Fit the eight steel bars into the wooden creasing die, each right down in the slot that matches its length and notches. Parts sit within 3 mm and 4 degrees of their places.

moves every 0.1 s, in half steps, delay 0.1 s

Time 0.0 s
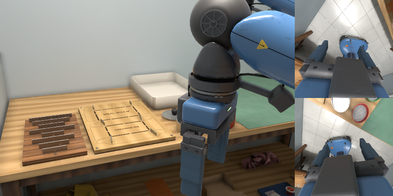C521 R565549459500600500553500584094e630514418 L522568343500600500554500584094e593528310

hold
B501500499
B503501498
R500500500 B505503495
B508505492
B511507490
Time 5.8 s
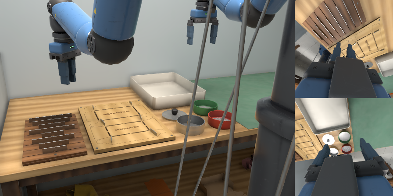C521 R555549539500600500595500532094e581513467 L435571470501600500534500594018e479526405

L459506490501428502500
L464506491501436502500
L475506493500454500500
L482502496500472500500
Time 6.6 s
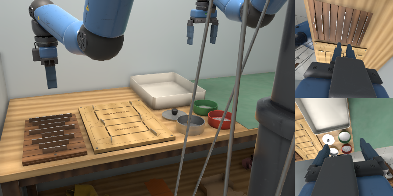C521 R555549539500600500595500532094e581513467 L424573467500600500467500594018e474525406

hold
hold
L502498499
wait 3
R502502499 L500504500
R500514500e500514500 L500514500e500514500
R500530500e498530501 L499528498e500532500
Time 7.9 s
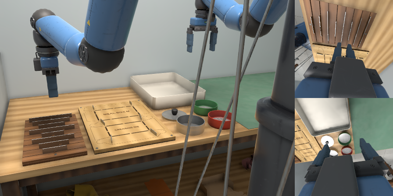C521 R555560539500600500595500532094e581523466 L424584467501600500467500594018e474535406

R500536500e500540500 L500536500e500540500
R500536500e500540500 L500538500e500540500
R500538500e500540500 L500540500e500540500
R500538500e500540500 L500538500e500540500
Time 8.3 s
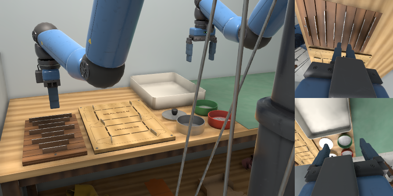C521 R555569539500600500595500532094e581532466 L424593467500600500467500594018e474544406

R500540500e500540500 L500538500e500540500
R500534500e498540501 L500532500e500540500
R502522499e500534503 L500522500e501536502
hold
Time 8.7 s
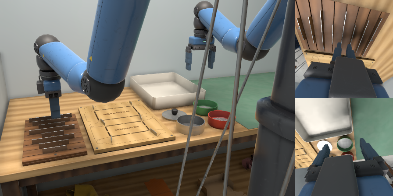C521 R555577539500600500595500532094e581540467 L424601467500600500467500594018e474552406

hold
hold
hold
hold
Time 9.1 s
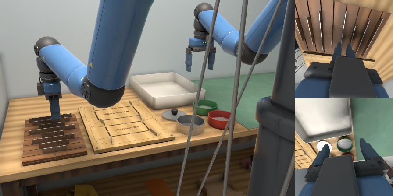C521 R556577539500600500595500532094e581541467 L424601467500600500467500594018e474553406

L494512492
L487522485498498501500
L486526483
L488524487500498500500
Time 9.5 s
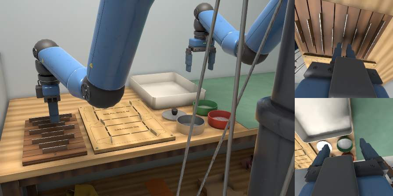C521 R556577539500600500595500532094e581541467 L422604465500600500466500594018e474553405

L493522490
L498520497
L500516500
L500512500500500500482
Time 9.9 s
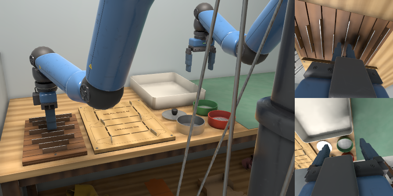C521 R555577539500600500595500532094e581541467 L421609464500600500466500594018e474553405

L500508500
hold
hold
hold
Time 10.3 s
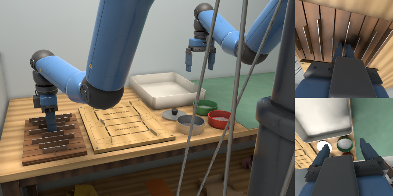C521 R555577539500600500595500532094e581541467 L420610464500600500466500594002e474553405

hold
L502496499
L502488499
L502478499
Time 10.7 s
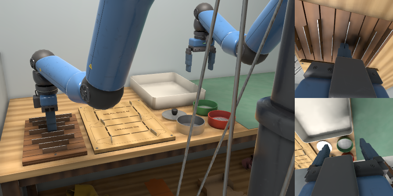C521 R555577539500600500595500532094e581541467 L421610464500600500466500594001e474553405

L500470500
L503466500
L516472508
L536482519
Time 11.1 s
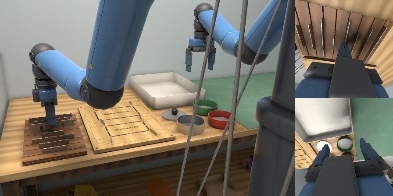C521 R555577539500600500595500532094e581541467 L421603464500600500466500594001e474553405

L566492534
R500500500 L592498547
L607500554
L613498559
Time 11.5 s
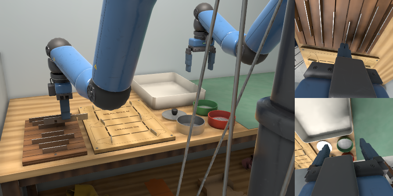C521 R555577539500600500595500532094e581541467 L437602473500600500466500594001e481554406

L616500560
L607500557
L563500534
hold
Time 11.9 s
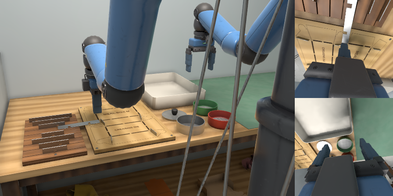C521 R555577539500600500595500532094e581541467 L461602485500600499466500594000e487554410

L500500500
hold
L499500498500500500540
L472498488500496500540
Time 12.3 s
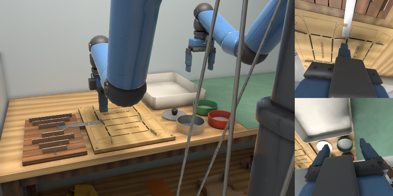C521 R555577539500600500595500533094e581541467 L461602485500600500466500594000e487554410

L440498474500492500540
L427500466500490500540
L430500467500492500540
L453498479500494500540
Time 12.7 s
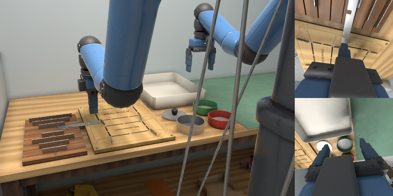C521 R555577539500600500595500532094e581541467 L449602480500600500460500592000e483554408

L483498493501498502540
L500500500501500502540
L503500500500500500539
hold
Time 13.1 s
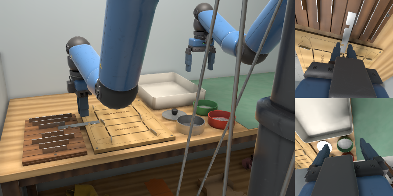C521 R555577539500600500595500532094e581541467 L445602478500600500459500591037e482554408

hold
hold
hold
L492510499500502500485
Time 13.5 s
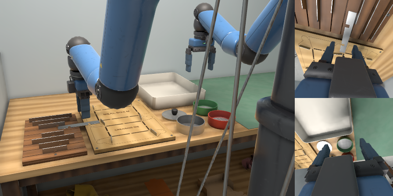C521 R555577539500600500595500532094e581541467 L445602478500600500459500591055e482554408

L480522497500504500500
L478524496500506500500
L480522497
L488524496500502500500
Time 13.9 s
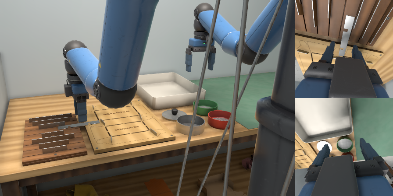C521 R555577539500600500595500532094e581541467 L441606477500600500462500592047e480553408

L496524498
L500518500
L502514499
L500510500
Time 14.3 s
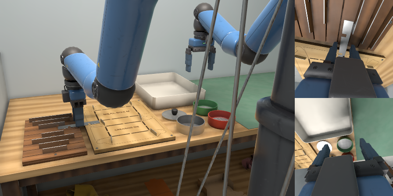C521 R555577539500600500595500532094e581541467 L440611477501600500462500593040e480553408

L500506500500500500460
hold
hold
hold
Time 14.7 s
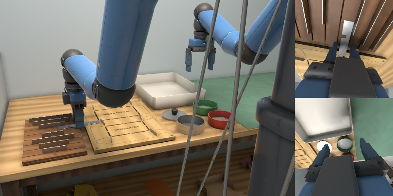C521 R555577539500600500595500532094e581541467 L440612477501600500462500593040e480553408

hold
hold
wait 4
L500498500
L500488500
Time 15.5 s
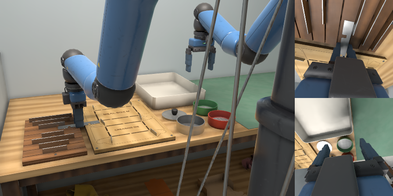C521 R555577539500600500595500532094e581541467 L440612477500600500462500593023e480553408

L500476500
L502464499
L502458499
L500472500
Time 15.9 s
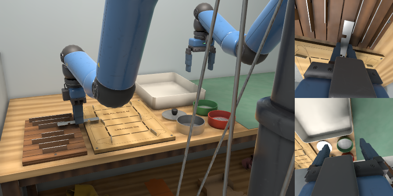C521 R555577539500600500595500532094e581541467 L440608477500600500462500593023e480553408

L500490500
hold
hold
R492498496499502506460 L503496505501514502500
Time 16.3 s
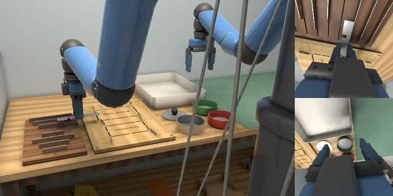C521 R555577539500600500595500532094e581541467 L440604477501600500462500593023e480553408

R483498493499504513460 L508490511501532502500
R470496489500506520460 L516484523500554500500
R458494486498506528500 L520480532500572500500
R451494483497508534460 L524476537500586500500
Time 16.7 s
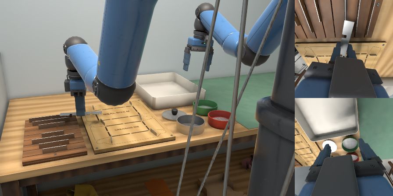C521 R549576537485599499595514529073e582542465 L443601482500600500500500600023e480552411

R448494483498510536460 L527474537500592500500
R447494481498510536469 L525474539500594500500
R447494481498510538500 L526474540500594500500
R448496483498510538500 L528474539500594500500
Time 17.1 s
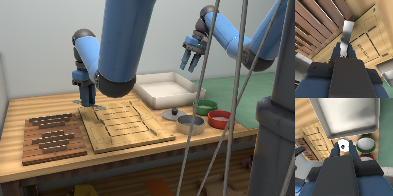C521 R539575533463593499590537522028e584545462 L448596489500600500558500581023e480550416

R448494483497508537500 L527474537500594500500
R448494483497508537500 L526474540500596500500
R448496483498510538500 L526476540500594500500
R448498483498510538500 L527476537500594500500
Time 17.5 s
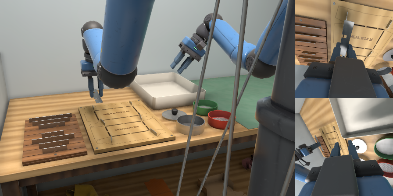C521 R526574529435576502576564514028e587550454 L455590499500600500599500514023e481546425

R450498482499510537500 L527474537500594500500
R450498482498510536500 L526474540500596500500
R451500483497510537500 L526474540502596499500
R451500483498510538500 L525474539502594499500
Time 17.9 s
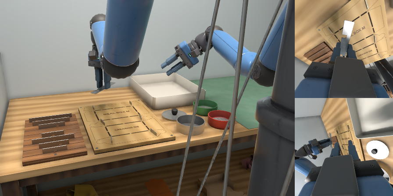C521 R515574525417556506556582508028e588553447 L460585508500600500584500445023e482541432

R451500483499508537500 L527474537500594500500
R453502482498508536500 L528474539500594500500
R454502484498510538500 L525474539500594500500
R454504484498510538500 L526476536501588502500
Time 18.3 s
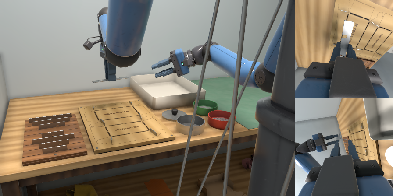C521 R504575522405531511531595503028e589555441 L466580517500600499527499404023e483535440

R454504484498510536500 L522480531503578500500
R458504483499508533500 L516486523502556499500
R465502486498508531500 L508490514500536500500
R474502491499506523500 L503494508500518500500
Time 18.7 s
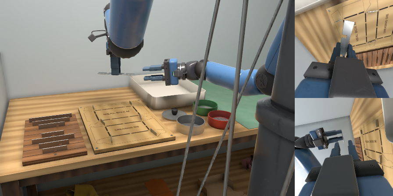C521 R495576518402506517506600500028e587556438 L470576522500600500483500401023e485531444

R484502494499504513500
R493498497499502506500
hold
hold
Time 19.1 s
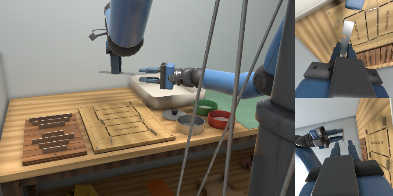C521 R493576518402500519500600500028e587556438 L470576522500600500481500402023e485530445

hold
R487500502
R472500505
R469498508
R470500506
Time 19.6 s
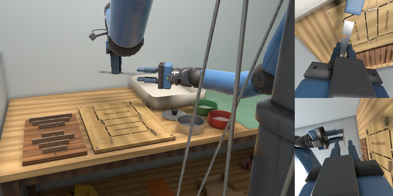C521 R489576518402500519500600500028e584555440 L470576522500600500481500402023e485530445

R478500503
R488500501500500500472
R496498501
hold
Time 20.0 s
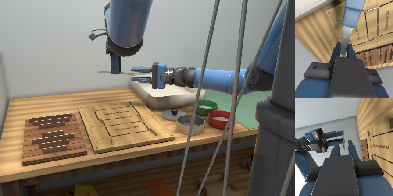C521 R485576519402500519500600500028e582554442 L470576522500600500481500402023e485530445

hold
hold
hold
L500498500500500500517
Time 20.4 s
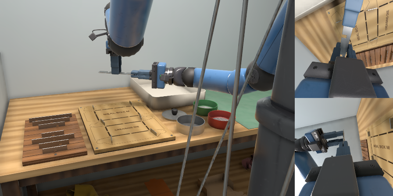C521 R485576519402500519500600500002e582554442 L470576522500600500481500402023e485530445

hold
hold
hold
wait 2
L500496497
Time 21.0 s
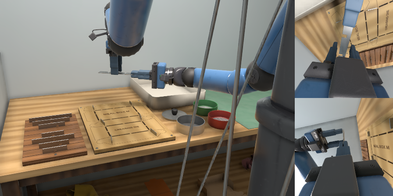C521 R485576519402500519500600500002e582554442 L470576522500600500481500402040e485530445

L500484497
R500498500498500501500 L502472499500500500478
R500498500488500504500 L500472500
R502498499470500506500 L500482500
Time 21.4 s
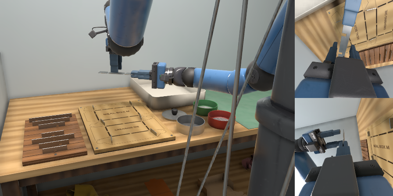C521 R485576519402500519500600498002e582554442 L470572522500600500481500402040e485530445

R502500499447500511500 L502490499
R500500500427500515500
R500498500417500518500
R500498500410500518500 L500500500
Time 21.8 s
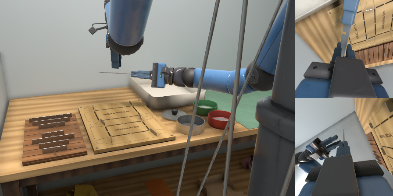C521 R485576519402500519493592462002e582554442 L470570522500600500481500402018e485530445

R500500500406502520500
R500498500408502519500
R500500497412500518500
R500498497423500516500
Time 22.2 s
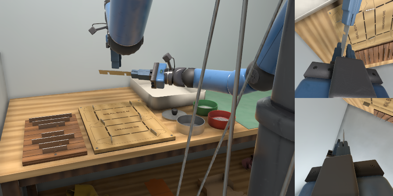C521 R485576520402500519482538409002e582554442 L470571522500600500481500402018e485530445

R500498500445500512500
R500498500466500507500
R500498500483500504500
R500500500494500502500
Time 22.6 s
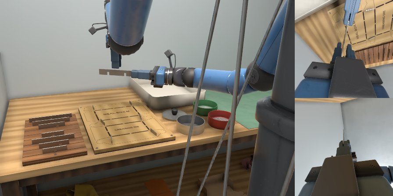C521 R485576519402500519481501402002e582554442 L470571522500600500481500402018e485530445

hold
hold
L500512503
L501524504
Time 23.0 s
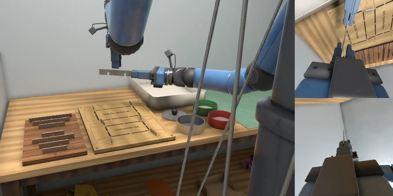C521 R485576520402500519481500402002e582554442 L470571522500600500481500402018e485529446

L501522502
L500514500500500500482
hold
hold
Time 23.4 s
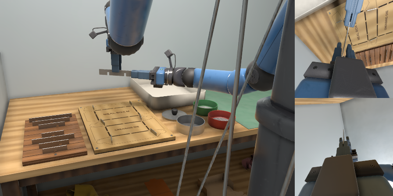C521 R485576520402500519481500402002e582554442 L470575523500600500481500402018e485530445

hold
hold
hold
R500498497500500500527
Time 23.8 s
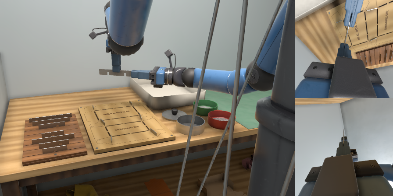C521 R485576520402500519481500402002e582554442 L470575523500600500481500402001e485530445

hold
hold
hold
hold
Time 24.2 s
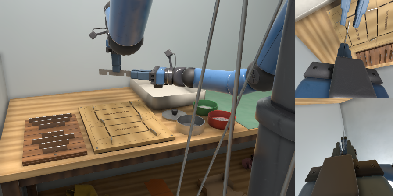C521 R485576519402500519481500402029e582554442 L470575523500600500481500402001e485530445

hold
R503500500
R518500497
R536500492
R558498488
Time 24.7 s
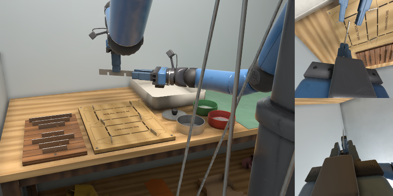C521 R489576519402500519481500402029e585555440 L470575523500600500481500402001e485530445

R570498485503500500500 L502500499
R549500490513500498500 L501506492500496500500
R522500497528500495500 L503512483500492500500
R510498497552500490500 L504524470500486500500
